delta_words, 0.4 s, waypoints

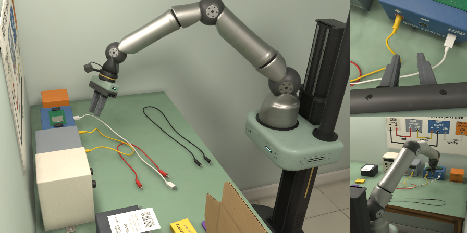R -264 649 1218, -33 89 -31, -69 0 72, 26. Base. Camera 743, 2 48 88, 100 -4 0

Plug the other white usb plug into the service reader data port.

R right 69 up 8 near 80 ccw 26 tipright 1
